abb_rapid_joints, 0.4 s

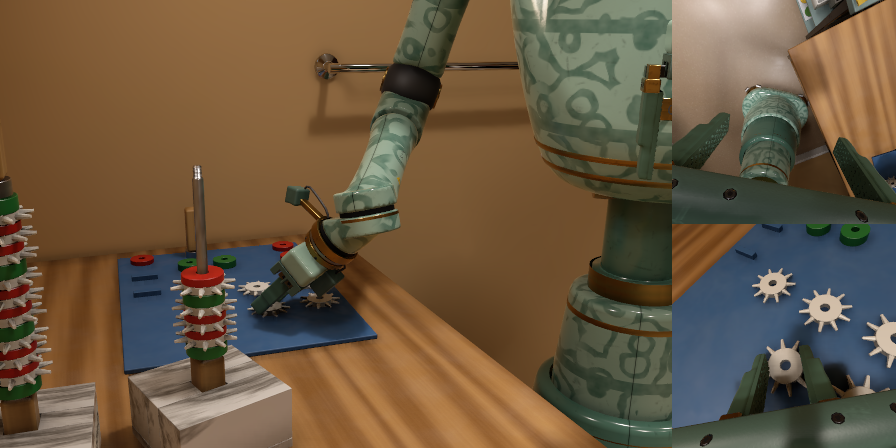R joints -26 19 0 96 124 99 83, 155 -492 25, -11 -70 -71, -99 16 0, 33. L joints 94 12 -109 106 111 -86 119, 349 4 282, 0 0 -100, -1 -100 0, 110. Torso joints 499. Base. Camera 977 -145 393, -92 -28 -28, -29 96 1
T_ROB_R: MoveAbsJ [-25.8,19.3,0.4,95.8,123.9,98.7,82.9], vmax, fine, tool0;
T_ROB_R: g_MoveTo 33.0;
T_ROB_L: MoveAbsJ [93.5,11.9,-108.5,106.3,111.4,-85.7,119.2], vmax, fine, tool0;
T_ROB_L: g_MoveTo 110.0;
Set_torso [498.8];
Set_base [0.0,0.0,0.0];

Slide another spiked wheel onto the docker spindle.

T_ROB_R: MoveAbsJ [-26.4,19.7,0.7,98.1,123.6,100.4,81.2], vmax, fine, tool0;
T_ROB_R: g_MoveTo 0.0;
Set_base [-0.1,0.0,0.0];
